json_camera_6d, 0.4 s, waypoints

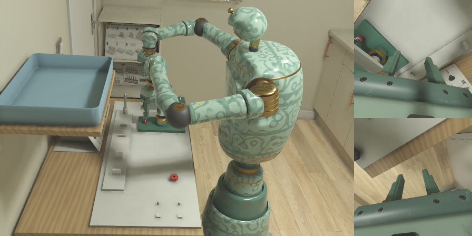R -149 -226 2030, -6 86 50, -98 -16 15, 42. L -102 -24 1651, -9 86 50, -76 27 -60, 56. Base. Camera 964, 7 -87 -50
{"right": {"position": [-0.149, -0.226, 2.030], "rotation": [-0.212, 0.482, -0.850, -0.975, -0.159, 0.153], "gripper": 0.042}, "left": {"position": [-0.102, -0.024, 1.651], "rotation": [0.648, 0.428, -0.629, -0.756, 0.268, -0.597], "gripper": 0.056}, "base": [0.000, 0.000, 0.000]}

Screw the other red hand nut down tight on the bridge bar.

{"right": {"position": [-0.149, -0.226, 2.030], "rotation": [-0.212, 0.483, -0.850, -0.975, -0.159, 0.152], "gripper": 0.042}, "left": {"position": [-0.067, 0.051, 1.585], "rotation": [0.957, 0.204, -0.208, -0.281, 0.456, -0.845], "gripper": 0.056}, "base": [0.000, 0.000, 0.000]}
